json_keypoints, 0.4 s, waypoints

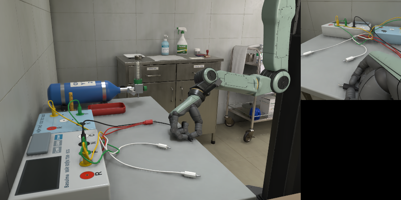R 464 214 -1, -5 55 -83, 99 11 1, 0, tips 22 41 128, 25 67 130, 8 52 86, -14 48 77. Base. Camera 716 999 385, -15 -95 -29, -99 15 0
{"arm": {"points": [470.2, 147.5, 98.6, 453.8, 212.4, -1.5, 473.7, 214.6, -1.3], "thumb": [22.4, 41.2, 128.0], "index": [24.8, 67.3, 130.1], "middle": [8.4, 51.7, 86.4], "ring": [-14.0, 48.3, 76.8]}, "base": [0.0, 0.0, 0.000]}

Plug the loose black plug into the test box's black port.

{"arm": {"points": [470.2, 147.2, 117.1, 452.8, 212.7, 17.6, 472.7, 214.9, 17.5], "thumb": [23.0, 46.9, 125.6], "index": [25.5, 61.8, 127.6], "middle": [8.4, 52.0, 79.9], "ring": [-13.2, 49.0, 71.4]}, "base": [-0.1, 0.0, 0.000]}
